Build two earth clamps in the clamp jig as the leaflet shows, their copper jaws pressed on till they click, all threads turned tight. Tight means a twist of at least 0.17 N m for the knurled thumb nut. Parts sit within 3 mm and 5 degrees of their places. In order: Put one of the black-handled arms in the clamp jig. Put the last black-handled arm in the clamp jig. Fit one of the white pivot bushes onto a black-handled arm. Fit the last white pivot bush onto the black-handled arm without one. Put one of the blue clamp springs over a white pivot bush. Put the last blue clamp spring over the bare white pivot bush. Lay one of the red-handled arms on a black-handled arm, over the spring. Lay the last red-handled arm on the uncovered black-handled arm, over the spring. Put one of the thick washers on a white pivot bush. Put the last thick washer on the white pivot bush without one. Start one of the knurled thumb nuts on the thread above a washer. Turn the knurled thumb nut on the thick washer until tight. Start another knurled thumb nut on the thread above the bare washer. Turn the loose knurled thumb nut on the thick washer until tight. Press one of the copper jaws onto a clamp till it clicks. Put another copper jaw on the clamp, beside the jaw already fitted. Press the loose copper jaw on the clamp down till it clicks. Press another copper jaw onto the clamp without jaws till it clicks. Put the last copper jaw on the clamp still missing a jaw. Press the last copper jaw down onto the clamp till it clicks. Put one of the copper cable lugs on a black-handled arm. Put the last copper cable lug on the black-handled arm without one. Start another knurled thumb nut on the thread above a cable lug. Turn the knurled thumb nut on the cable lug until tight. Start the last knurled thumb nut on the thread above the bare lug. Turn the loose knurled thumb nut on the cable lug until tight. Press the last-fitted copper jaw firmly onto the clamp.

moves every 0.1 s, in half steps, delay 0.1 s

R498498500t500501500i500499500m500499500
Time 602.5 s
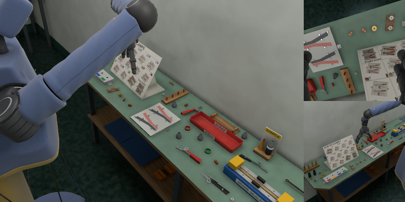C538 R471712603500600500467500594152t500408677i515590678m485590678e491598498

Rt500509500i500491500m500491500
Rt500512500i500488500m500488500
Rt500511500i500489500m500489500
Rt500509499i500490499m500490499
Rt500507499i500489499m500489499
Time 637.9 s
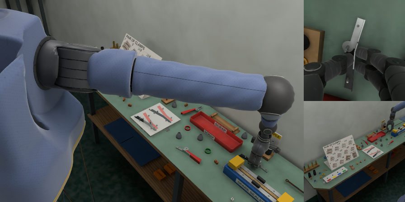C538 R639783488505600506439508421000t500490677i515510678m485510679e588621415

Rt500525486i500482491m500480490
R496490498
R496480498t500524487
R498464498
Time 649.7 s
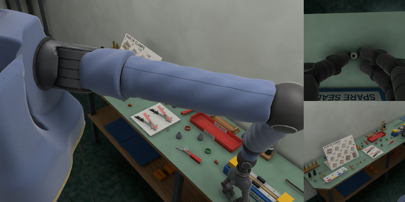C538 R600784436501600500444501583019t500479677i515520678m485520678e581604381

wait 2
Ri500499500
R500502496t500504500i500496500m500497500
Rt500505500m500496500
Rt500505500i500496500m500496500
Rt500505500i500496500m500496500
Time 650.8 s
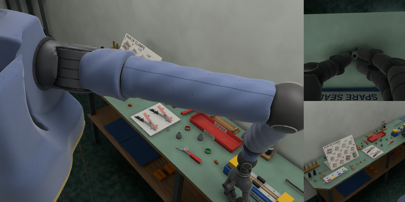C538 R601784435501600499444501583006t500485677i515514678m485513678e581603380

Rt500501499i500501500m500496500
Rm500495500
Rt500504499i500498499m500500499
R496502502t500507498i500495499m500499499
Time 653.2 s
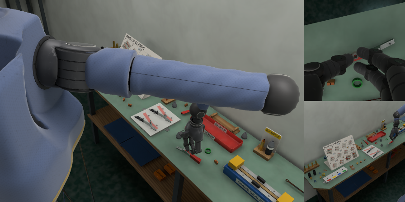C538 R553767494500600501461499592002t500487677i515513679m485510677e588616409

R417488597500510500500
R417488599502508500500
R417488599502508500500
R419486599502510500500e486526617
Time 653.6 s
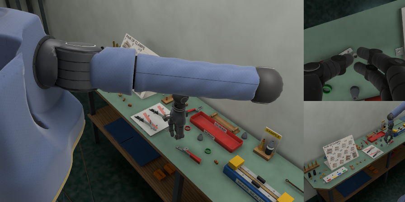C538 R535765517500600502468498595002t500487677i515513679m485510677e588625433

R417486601502510500500
R419486599500510500500
R419488595500510500500
R429490586502508500500
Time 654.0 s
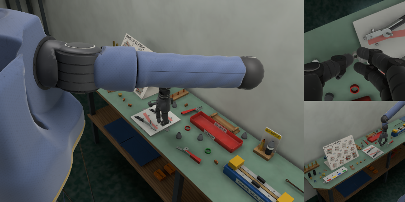C538 R515763542500600502477498597002t500487677i515513679m485510677e581633466

R438498570502506500500e469518581
R456516550502504500500e474516561
R471534531502504500500
R486534514
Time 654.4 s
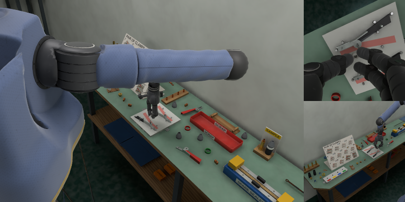C538 R505767554500600503481497598002t500487677i515513679m485510677e575637481

R496524502
R498510498
hold
hold
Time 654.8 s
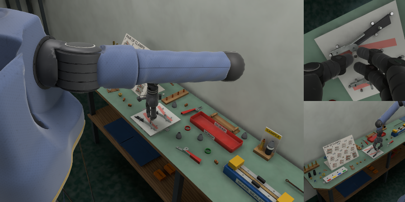C538 R505770555500600503481497598002t500487677i515513679m485510677e574639482

hold
hold
R498498496
hold
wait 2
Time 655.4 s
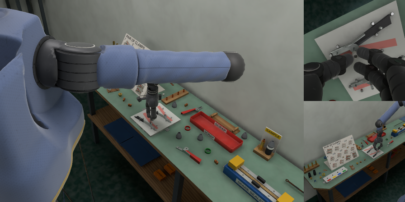C538 R505771555500600504481496598002t500487677i515513679m485510677e574639482

R498500498502500504500
R500502498502500506500
R500502496504500508500
R500500496504500506500
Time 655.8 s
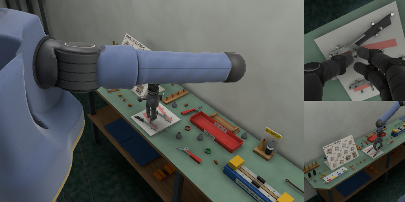C538 R505771555497600505481495598002t500487677i515513679m485510677e576639478

R500500498502500504500
R498498500502500504500
hold
hold
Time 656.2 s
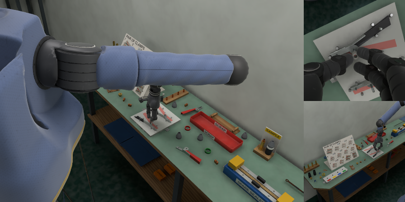C538 R505772554493600506481492598002t500487677i515513679m485510677e577639476

hold
R496498498
R496502498
R498504500
R498508500
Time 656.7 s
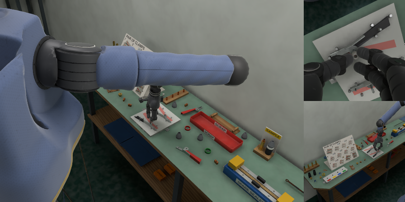C538 R505772554493600507481492598002t500487677i515513679m485510677e577640476

R498512498
R498518496
R498522498
R498518500
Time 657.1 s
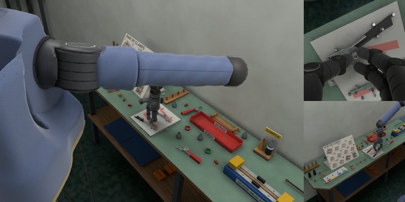C538 R505776554493600506481492598002t500487677i515513679m485510677e576641477

R496512500
R498506498
R498504498
hold
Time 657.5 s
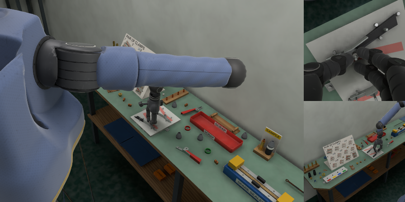C538 R505779555493600507481492598002t500487677i515513679m485510677e575644477

hold
Rt500502499i500496498
Rt500501500i500499500
Rt500499500i500501500m500501500
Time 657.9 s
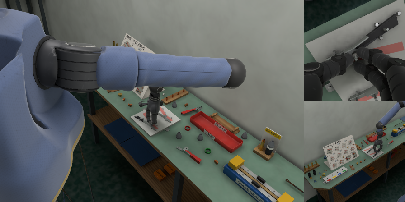C538 R505780555493600507481492598002t500487677i515514679m485510677e575644477

Rt500498500i500502500m500503500
Rt500496500i500503500m500504500
Rt500495500i500504500m500505500
Rt500491500i500505499m500507500
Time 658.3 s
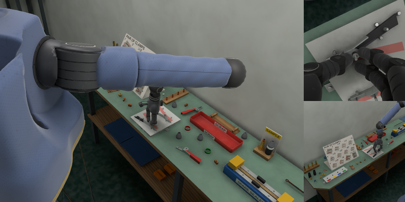C538 R505780555493600507481492598007t500485676i515516679m485512677e575644477

Rt500491500m500506501
Rt500492500m500505501
Ri500501500
Rt500496501
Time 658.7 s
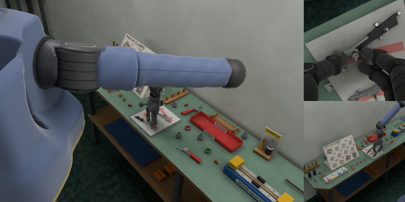C538 R505780555493600507481492598019t500478676i515520678m485518678e575644477

hold
Rt500497502
hold
hold
R498488496t500498502
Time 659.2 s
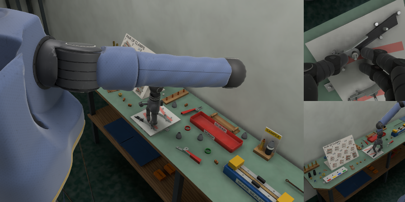C538 R505779555493600507481492598020t500477676i515521678m485519678e575643477

R498476496
R498454500500498500500e508476496
R500438508500494500500t500502499e508470498
R513440530502476500500t500503499e506470502
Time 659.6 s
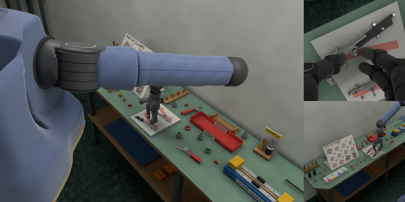C538 R506771555493600507479492597022t500476678i515521678m485519678e577639476

R530454551504456500500e502472510
R542474573506440500500e495482522
R549492586506430500500e489488532
R551500590508426500500e483490543
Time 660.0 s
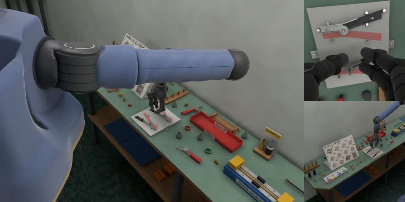C538 R514765570489599507440488579020t500478677i515521678m485519678e576634481

R551498590510426500500e481490545
R553498588512426498500e480490547
R551498588514426498500e476492551
R547498592514424498500e468492561
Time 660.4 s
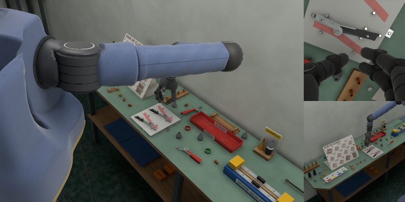C538 R526766591485599508407483533020t500478677i515521678m485520678e571632492

R539500601516422497500e457494577
R526502605516420497500
R505502602516422497500
R485500593518430497500
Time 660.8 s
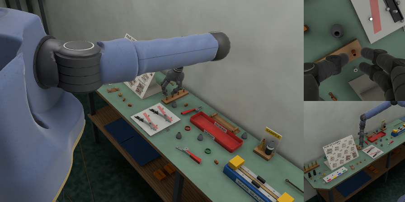C538 R532767614480598508405483473020t500478677i515521678m485520678e560630510

R476500575516442497500
R478500553512456498500
R483498535508472498500
R491498518506486498500
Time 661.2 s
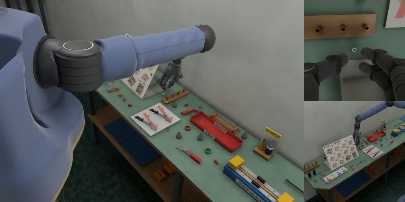C538 R528768627477597509421487441020t500478677i515521678m485520678e550630521

R494498506504494498500
hold
hold
R492504498500500500500
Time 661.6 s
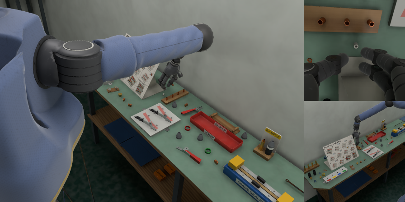C538 R528768628478597510422489438020t500478677i515521678m485520678e550630522

R486518500500498500500
R480536503500494500500e469524527
R476548503500492500500
R478546503
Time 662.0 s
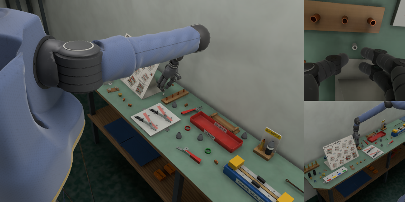C538 R524776629477597509425488435020t500478677i515521678m485520678e545634526

R490538498500498498500
R496524496
R498516496
R498508498
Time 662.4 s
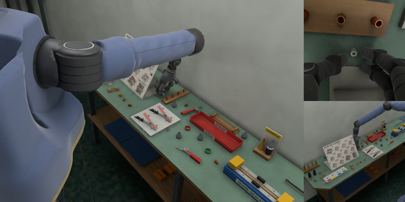C538 R523783629477597508425488434019t500478677i515521678m485520678e542638528

hold
R496502498
hold
Rt500499500
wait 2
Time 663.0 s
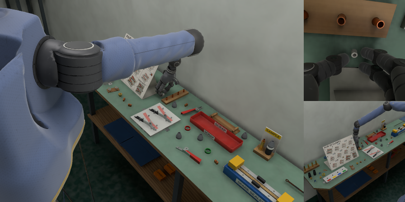C538 R523783629478597509425489434019t500479676i515521678m485520678e542639528

R496500498500498500500
R496498498t500502501i500495500m500496500
Rt500503501
Rt500504501i500495500m500495500
Rt500505500i500494500m500495500
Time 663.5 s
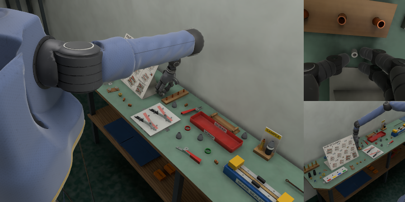C538 R523783630478597509426489434013t500481677i515517678m485517678e542638528

Rt500505500i500495500m500495500
Rt500505500i500494500m500495500
R498498496t500501500i500499500m500495500
Rt500499500m500495500
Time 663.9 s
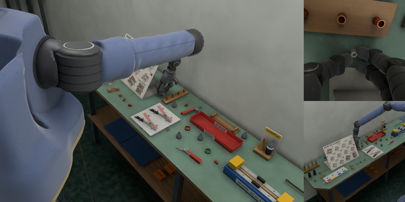C538 R523783630478597509426489434005t500485677i515513679m485512678e542639528

Rt500503499i500497499m500499500
Rt500505498i500495498m500499499
hold
hold
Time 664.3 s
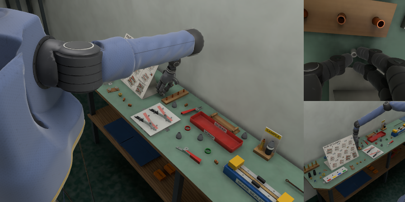C538 R523783629478597508426489434002t500486677i515513678m485508678e542639528

R498488498
R500476496
R504454498500504500500
R510436496498510500500
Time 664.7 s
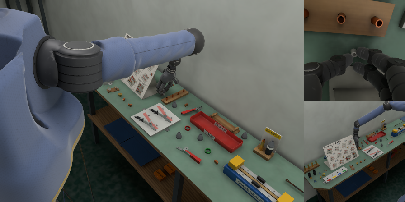C538 R523780629478597508426489434001t500487676i515512678m485508677e544636526

R530432493496528498500
R552434492492546494500
R559446480490558494500
R555458468492566494500e533490467
